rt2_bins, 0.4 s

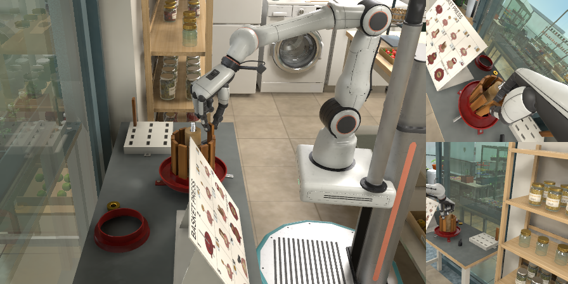R 506 186 206, 0 0 -100, 81 59 0, 0, tips 21 52 176, 23 79 178, 9 64 90, -15 61 80, -31 60 72. Base. Camera 389 1469 870, 7 -87 -49, -99 -10 2

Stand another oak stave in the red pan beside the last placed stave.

0 128 129 122 128 128 128 255 129 128 128 128 128 128 128 128 128 128 128 128 128 128 128 128 128 128
